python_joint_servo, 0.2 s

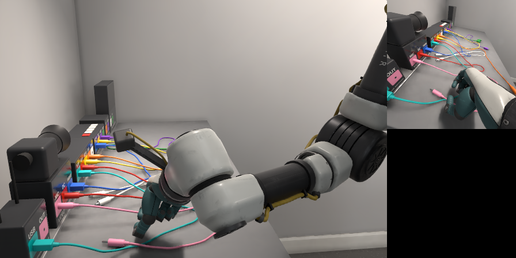R joints 3 13 90 -32 -94 132, 384 -455 817, 38 -27 -88, -58 -82 0, 11, tips 17 29 106, 17 65 107, 6 44 74, -10 40 66, -21 39 59. Torso joints 384. Base. Camera 595 0 1132, -57 -78 -26, -81 59 0
arm.servo_j([0.058, 0.230, 1.577, -0.563, -1.649, 2.302])
arm.gripper.move(0.011)
arm.move_thumb(0.017, 0.029, 0.106)
arm.move_index(0.017, 0.065, 0.107)
arm.move_middle(0.006, 0.044, 0.074)
arm.move_ring(-0.010, 0.040, 0.066)
arm.move_little(-0.021, 0.039, 0.059)
torso.move(0.384)
base.move(0.000, 0.000, 0.000)

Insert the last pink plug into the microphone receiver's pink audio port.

arm.servo_j([0.153, 0.228, 1.420, -0.561, -1.645, 2.379])
arm.gripper.move(0.004)
arm.move_thumb(0.018, 0.032, 0.105)
arm.move_index(0.018, 0.062, 0.106)
arm.move_middle(0.006, 0.043, 0.074)
arm.move_ring(-0.010, 0.040, 0.065)
